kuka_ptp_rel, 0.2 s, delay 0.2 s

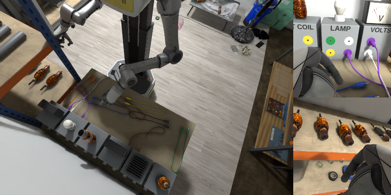R joints -34 11 -12 134 -12 -64 49, 327 -329 847, 12 17 -98, 82 -57 0, 13, tips 16 30 122, 18 72 124, 7 47 80, -11 44 71. L joints -3 23 -32 112 6 -42 65, 530 125 847, 18 -61 -77, -98 -20 -7, 13, tips 16 -30 122, 18 -72 124, 6 -46 80, -11 -43 71. Torso joints 841. Base. Camera 739 484 1720, -38 -13 -92, -49 87 8

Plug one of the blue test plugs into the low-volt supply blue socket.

R: GRIP(13.7)
L: PTP_REL {A1 0.51, A2 -0.79, A3 -0.34, A4 -0.17, A5 -0.23, A6 -1.06, A7 0.21}
L: GRIP(10.6)
L: SET_thumb({thumb_x -0.1, thumb_y -2.6, thumb_z 0.0})
L: SET_index({index_x -0.1, index_y 3.0, index_z 0.0})
